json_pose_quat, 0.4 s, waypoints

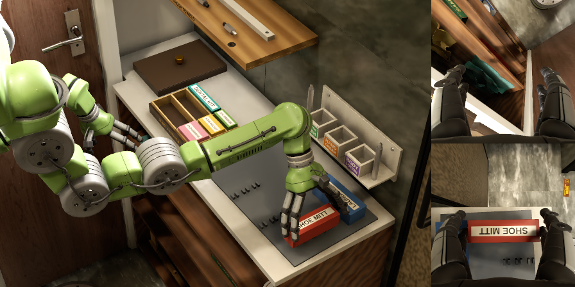R 619 -388 883, 3 -46 -89, -100 -6 0, 126, tips 18 -73 146, 18 73 147, -18 75 146, -18 -75 146. L 349 204 771, 37 1 -93, -70 66 -27, 126, tips 18 74 147, 18 -74 147, -18 -74 147, -18 74 147. Base. Camera -105 -1255 2152, 35 65 -68, 88 -48 -1
{"right": {"position": [0.619, -0.388, 0.883], "rotation": [0.161, 0.709, -0.665, 0.172], "gripper": 0.126, "thumb": [0.018, -0.073, 0.146], "index": [0.018, 0.073, 0.147], "middle": [-0.018, 0.075, 0.146], "ring": [-0.018, -0.075, 0.146]}, "left": {"position": [0.349, 0.204, 0.771], "rotation": [0.173, -0.408, 0.894, -0.072], "gripper": 0.126, "thumb": [0.018, 0.074, 0.147], "index": [0.018, -0.074, 0.147], "middle": [-0.018, -0.074, 0.147], "ring": [-0.018, 0.074, 0.147]}, "base": [0.000, 0.000, 0.000]}

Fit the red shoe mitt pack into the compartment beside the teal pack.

{"right": {"position": [0.617, -0.325, 0.920], "rotation": [0.141, 0.763, -0.601, 0.192], "middle": [-0.018, 0.065, 0.149], "ring": [-0.018, -0.066, 0.149]}}
